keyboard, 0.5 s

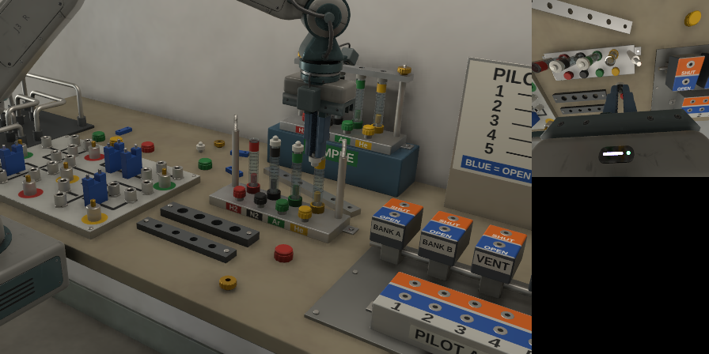R 93 356 935, 0 100 0, 84 0 -55, 9. Base. Camera 1369, 1 40 92, 100 -3 0

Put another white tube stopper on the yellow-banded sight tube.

> d12 r3 w39 x9
